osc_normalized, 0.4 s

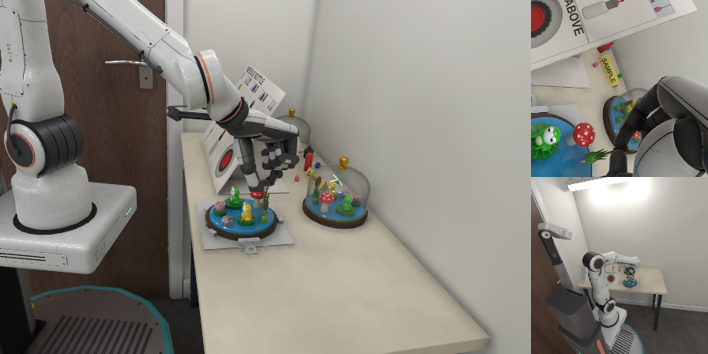R 546 -17 873, 31 -8 -95, 57 82 12, 0, tips 25 52 154, 27 78 157, 9 64 89, -14 61 79, -31 59 72. Base. Camera 520 -749 1233, 2 91 -42, 100 3 9

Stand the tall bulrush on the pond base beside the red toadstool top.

[0.000, -0.006, -0.020, 0.000, 0.000, 0.000, 1.00, 0.000, 0.000, 0.000, 0.000, 0.000, 0.000, 0.000, 0.000, 0.000, 0.000, 0.000, 0.000, 0.000, 0.000, 0.000, 0.000, 0.000, 0.000]
